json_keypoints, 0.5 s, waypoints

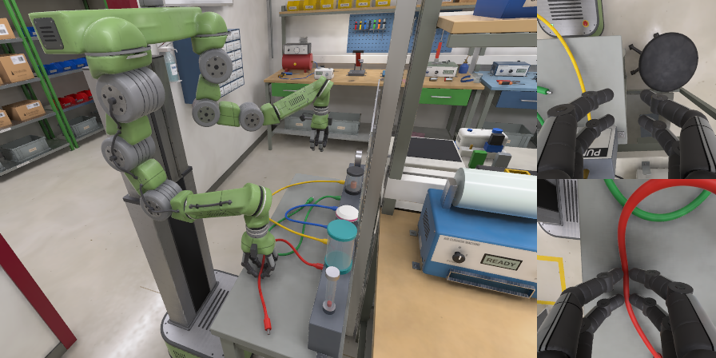R 381 -195 19, 0 0 -100, 99 14 0, 6, tips 19 -11 147, 18 11 146, -18 10 147, -18 -11 147. L 417 422 149, 0 0 -100, 6 100 0, 31, tips 19 24 147, 18 -23 147, -18 -23 147, -18 24 147. Base. Camera 636 -713 681, -33 79 -52, 93 35 -5
{"right": {"points": [381.0, -195.2, 138.9, 368.3, -196.9, 18.9, 393.9, -193.3, 18.9], "thumb": [18.9, -10.8, 147.1], "index": [18.4, 11.1, 146.2], "middle": [-18.4, 10.5, 147.1], "ring": [-18.4, -10.7, 146.5]}, "left": {"points": [417.8, 422.1, 269.5, 419.0, 447.2, 149.4, 415.8, 396.2, 149.5], "thumb": [18.8, 23.6, 146.5], "index": [18.4, -23.5, 146.7], "middle": [-18.4, -23.1, 146.6], "ring": [-18.4, 23.5, 146.7]}, "base": [0.0, 0.0, 0.000]}

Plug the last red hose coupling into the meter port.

{"right": {"points": [380.8, -187.7, 137.2, 356.2, -197.8, 17.2, 405.3, -177.2, 17.2], "thumb": [18.8, -25.0, 146.3], "index": [18.4, 24.1, 146.2], "middle": [-18.4, 25.0, 146.1], "ring": [-18.4, -23.7, 146.5]}, "left": {"points": [418.3, 422.7, 268.9, 419.4, 447.3, 148.9, 416.4, 397.6, 149.0], "thumb": [18.8, 24.7, 146.4], "index": [18.4, -24.2, 146.5], "middle": [-18.4, -22.8, 146.5], "ring": [-18.4, 23.7, 146.4]}, "base": [0.5, 0.0, -0.001]}
